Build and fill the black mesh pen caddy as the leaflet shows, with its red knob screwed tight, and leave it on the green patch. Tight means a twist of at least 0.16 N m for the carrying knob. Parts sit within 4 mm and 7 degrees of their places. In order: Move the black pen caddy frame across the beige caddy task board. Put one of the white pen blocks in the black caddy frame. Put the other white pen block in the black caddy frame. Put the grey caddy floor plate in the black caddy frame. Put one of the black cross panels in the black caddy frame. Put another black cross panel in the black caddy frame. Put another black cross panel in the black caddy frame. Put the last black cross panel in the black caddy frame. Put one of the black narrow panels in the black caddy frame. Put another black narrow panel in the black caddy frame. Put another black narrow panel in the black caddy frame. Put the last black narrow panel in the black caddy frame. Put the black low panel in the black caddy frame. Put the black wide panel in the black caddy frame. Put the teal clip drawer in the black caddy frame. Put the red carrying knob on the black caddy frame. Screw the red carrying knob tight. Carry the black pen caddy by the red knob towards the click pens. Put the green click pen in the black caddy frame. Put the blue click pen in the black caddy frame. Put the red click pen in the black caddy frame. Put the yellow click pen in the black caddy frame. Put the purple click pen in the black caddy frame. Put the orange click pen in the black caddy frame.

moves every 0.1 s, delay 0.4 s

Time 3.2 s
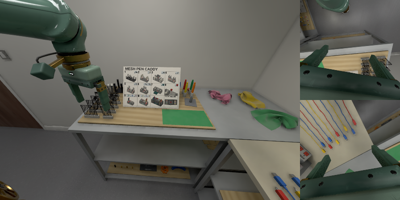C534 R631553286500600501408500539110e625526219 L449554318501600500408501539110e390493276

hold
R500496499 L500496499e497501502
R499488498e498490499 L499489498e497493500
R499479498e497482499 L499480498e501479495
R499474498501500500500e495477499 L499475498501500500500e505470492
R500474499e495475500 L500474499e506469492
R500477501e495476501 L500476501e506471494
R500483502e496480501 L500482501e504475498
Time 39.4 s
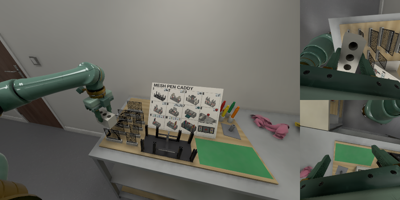C534 R608572279500600500402500479110e628529211 L443590340501600500548499588046e382543302

B499456587
B499457586
B499457585
B499458583
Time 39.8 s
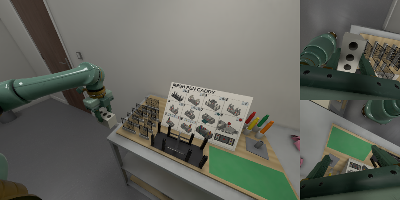C534 R608572279500600500402500479110e628529211 L443590340501600500548499588046e381543301

B499460580
B499462578
B499463574
B498465569
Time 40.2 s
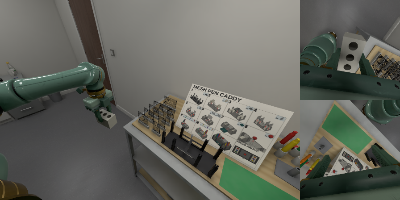C534 R608572279500600500402500479110e628529211 L443590340501600500548500588046e381543301

B498468565
B499470560
B499473554
B499476549
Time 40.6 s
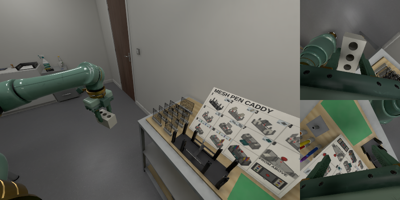C534 R608572279500600500402500479110e630529214 L443590340501600500548500588046e381543298

B499479543
B499481536
B498485530
B499489523
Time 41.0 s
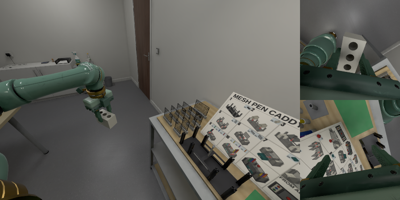C534 R608572279500600500402500479110e629529213 L443590340501600500548500588046e381543299

B499492516
B500495509
hold
hold
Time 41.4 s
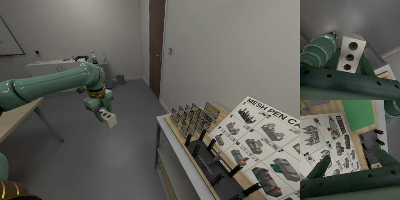C534 R608572279500600500402500479110e628529212 L442590340501600500548500588046e381543301

hold
hold
hold
L515500498500497500500
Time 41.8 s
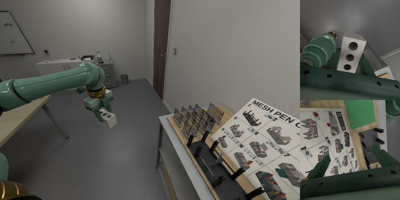C534 R608572279500600500402500479110e628529211 L443590340501600500548500588046e381543301

L530501496500494500500
L543502495500493500500
L550502495500491500500
L553502495500490500500
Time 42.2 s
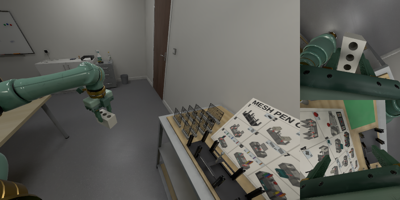C534 R608572279500600500402500479110e628529211 L443590340501600500547500588046e383543303

L553502494501491499500
L552503494501491499500
L552503494500490499500
L553502494500490499500
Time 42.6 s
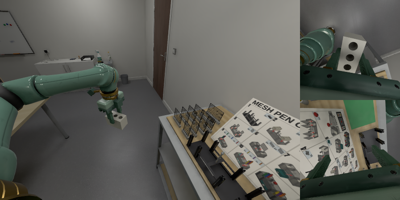C534 R608572279500600500402500479110e628529211 L462591338500600500536500593046e396541315

L553502494501491500500
L553502494501491500500
L553502495501490499500
L553502495501490499500
